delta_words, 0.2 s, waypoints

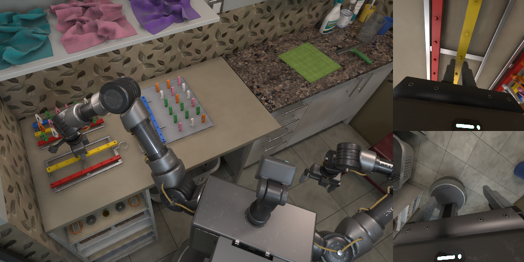R 571 1095 518, 0 100 0, 94 0 -34, 110. L -425 1064 617, 0 100 0, -49 0 87, 17. Base. Camera 1977, 4 81 58, 100 -6 0

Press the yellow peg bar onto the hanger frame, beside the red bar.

R right 0 L left 8 down 15 near 9 ccw 1 close 17 B500500500
